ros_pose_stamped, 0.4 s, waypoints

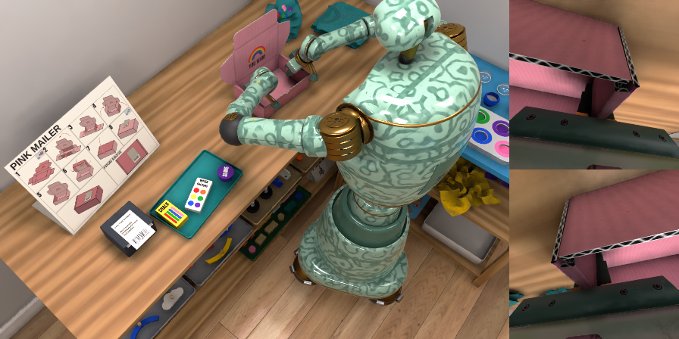R 557 -121 20, 45 0 -89, 1 100 0, 10. L 558 114 20, 43 0 -90, 0 100 0, 9. Base. Camera -287 890 1341, 39 -38 -84, -69 -72 0
right_pose: {position: {x: 0.5569, y: -0.1212, z: 0.0198}, orientation: {x: 0.003, y: 0.973, z: 0.001, w: 0.230}}
right_gripper: {position: 0.0096}
left_pose: {position: {x: 0.5583, y: 0.1140, z: 0.0195}, orientation: {x: 0.000, y: 0.975, z: 0.000, w: 0.222}}
left_gripper: {position: 0.0091}
base: {forward: 0.0000, left: 0.0000, turn_left: 0.000}

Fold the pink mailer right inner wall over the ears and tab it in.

right_pose: {position: {x: 0.5565, y: -0.1222, z: 0.0192}, orientation: {x: 0.007, y: 0.972, z: 0.000, w: 0.235}}
right_gripper: {position: 0.0077}
left_pose: {position: {x: 0.5595, y: 0.1157, z: 0.0170}, orientation: {x: 0.002, y: 0.973, z: 0.001, w: 0.230}}
left_gripper: {position: 0.0067}
base: {forward: 0.0000, left: 0.0001, turn_left: 0.001}
